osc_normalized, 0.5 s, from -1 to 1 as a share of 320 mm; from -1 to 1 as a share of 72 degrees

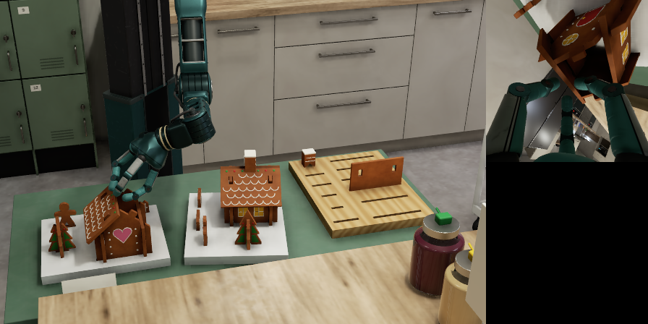R 203 -476 174, -28 -69 -67, 96 -20 -20, 27, tips 0 -22 153, 19 11 152, -19 11 153. Base. Camera 1236 -1546 1030, -47 74 -47, 84 53 -1

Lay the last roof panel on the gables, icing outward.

[0.144, 0.308, 0.100, 0.076, 0.061, 0.313, 0.64, 0.000, 0.000, 0.000, 0.000, 0.000, 0.000, 0.000, 0.000, 0.000, 0.000, 0.000, 0.000]
